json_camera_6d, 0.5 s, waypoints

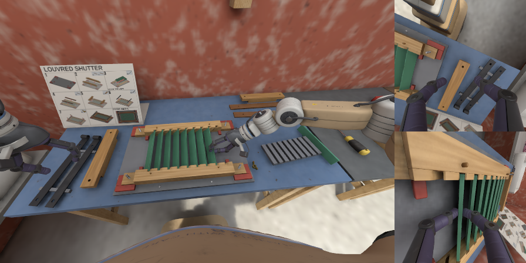R 70 82 571, -70 49 51, -71 -40 -58, 4, tips 0 -10 145, 0 10 147. L -388 92 372, 0 65 76, -85 40 -34, 53, tips 0 35 146, 0 -35 146. Base. Camera 530, 0 -65 -76
{"right": {"position": [0.070, 0.082, 0.571], "rotation": [0.077, 0.773, -0.630, -0.705, -0.404, -0.582], "gripper": 0.004, "thumb": [0.000, -0.010, 0.145], "index": [0.000, 0.010, 0.147]}, "left": {"position": [-0.388, 0.092, 0.372], "rotation": [0.519, 0.649, -0.557, -0.855, 0.396, -0.336], "gripper": 0.053, "thumb": [0.000, 0.035, 0.146], "index": [0.000, -0.035, 0.146]}, "base": [0.000, 0.000, 0.000]}

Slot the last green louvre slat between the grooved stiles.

{"right": {"position": [0.069, 0.082, 0.572], "rotation": [0.076, 0.774, -0.629, -0.705, -0.405, -0.583], "gripper": 0.014, "thumb": [0.000, -0.016, 0.145], "index": [0.000, 0.015, 0.146]}, "left": {"position": [-0.388, 0.092, 0.372], "rotation": [0.519, 0.649, -0.557, -0.855, 0.396, -0.336], "gripper": 0.054, "thumb": [0.000, 0.035, 0.146], "index": [0.000, -0.036, 0.146]}, "base": [0.000, 0.000, 0.001]}
